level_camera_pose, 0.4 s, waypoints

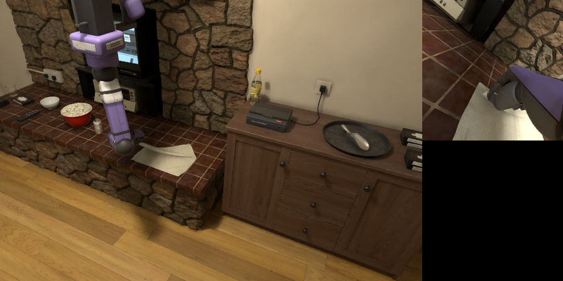R -456 1147 1638, 8 98 18, 46 -19 87, 0, tips 18 51 119, 16 65 122, 6 38 83, -8 29 64, -17 31 56. Base. Camera 1241, 2 56 83, 100 -3 0
R386787659508598518546481587000t500500500i500500500m500500500r500500500l500500500 B500500500

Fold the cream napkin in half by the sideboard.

R381796653509598518545480587000t504533474i506464482m501498497r500500499l501500501
